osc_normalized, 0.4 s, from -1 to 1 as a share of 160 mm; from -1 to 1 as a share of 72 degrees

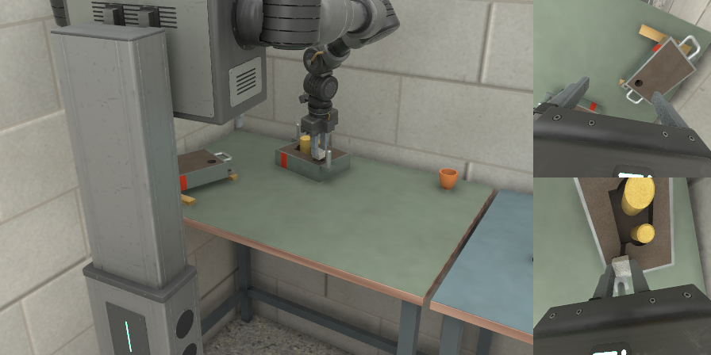R 580 -98 87, 15 7 -99, 94 -32 12, 27. L 372 106 217, 0 0 -100, 0 100 0, 110. Base. Camera -840 -713 732, 79 44 -43, 48 -88 -2

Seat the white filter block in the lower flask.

[-0.003, 0.002, -0.041, -0.001, 0.007, 0.001, 0.56, 0.000, 0.000, 0.000, 0.000, 0.000, 0.000, -1.00, 0.000, 0.000, 0.000]
